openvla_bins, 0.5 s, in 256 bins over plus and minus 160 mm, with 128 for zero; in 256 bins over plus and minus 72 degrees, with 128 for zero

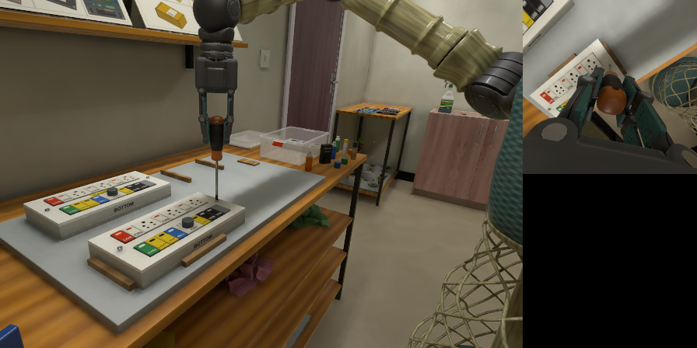R -94 -87 654, -5 94 34, 99 2 10, 28. Base. Camera 1138, 5 -94 -34

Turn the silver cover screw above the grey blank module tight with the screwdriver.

128 127 127 126 145 134 45 128 128 128
